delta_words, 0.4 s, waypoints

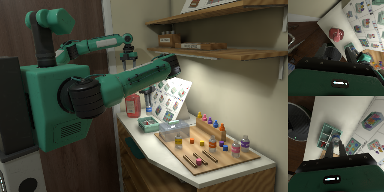R 3 403 1379, 0 100 -1, 58 0 81, 18. L -108 219 1559, 1 100 0, 90 -1 -44, 64. Base. Camera 1347, -2 25 97, 100 6 0

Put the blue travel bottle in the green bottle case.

R left 1 down 6 close 6 L right 0 B500500500
